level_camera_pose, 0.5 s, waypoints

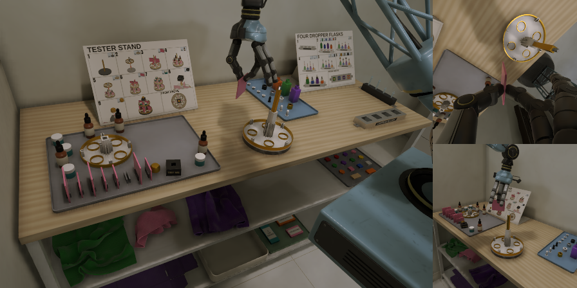R 137 407 951, 3 98 -21, 89 -12 -43, 0, tips 0 -13 175, 30 99 175, 0 9 178, -30 99 175. Camera 684, 6 60 80, 99 -10 0
R534602488503598479589488457000t500500500i500500500m500500500r500500500

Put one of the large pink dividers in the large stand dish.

R564601508495598480572490432000t500510496m500484493
